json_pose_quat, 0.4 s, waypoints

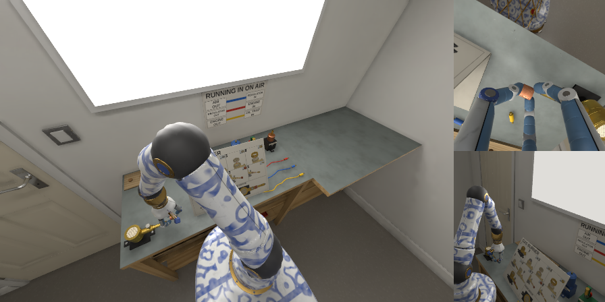R 360 238 64, 0 0 -100, 5 100 0, 18, tips 0 -18 147, 15 8 146, -14 8 147. Base. Camera 13 117 759, 64 -29 -71, -42 -91 0
{"arm": {"position": [0.360, 0.238, 0.064], "rotation": [0.001, 0.027, 1.000, 0.001], "gripper": 0.018, "thumb": [0.000, -0.018, 0.147], "index": [0.015, 0.008, 0.146], "middle": [-0.014, 0.008, 0.147]}, "base": [0.000, 0.000, 0.000]}

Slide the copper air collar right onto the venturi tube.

{"arm": {"position": [0.356, 0.242, 0.051], "rotation": [-0.002, 0.018, 1.000, 0.000], "gripper": 0.003, "thumb": [0.000, -0.016, 0.146], "index": [0.012, 0.007, 0.145], "middle": [-0.012, 0.007, 0.146]}}
